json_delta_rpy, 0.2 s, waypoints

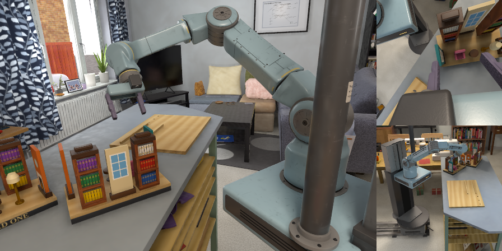R 404 331 205, -63 3 -77, 6 100 -1, 72. Camera -281 599 393, 80 -50 -32, -54 -84 -4

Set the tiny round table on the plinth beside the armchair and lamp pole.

{"arm": {"position": {"x": -0.1, "y": -26.9, "z": 23.0}, "rotation": {"roll": -0.1, "pitch": 0.2, "yaw": 0.1}}}
